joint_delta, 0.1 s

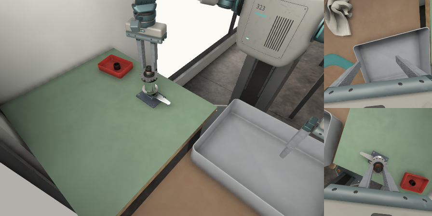R joints 104 44 -90 108 -78 96 -139, 566 -221 1021, 0 0 -100, 41 -91 0, 34. L joints 106 61 -92 110 -78 98 -130, 542 365 1021, 0 0 -100, 0 -100 0, 128. Torso joints 646. Base. Camera 927 256 1459, -44 -49 -75, -74 67 -1

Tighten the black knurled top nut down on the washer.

R497499505500500504421466 L501500500500500501500500 B500500500
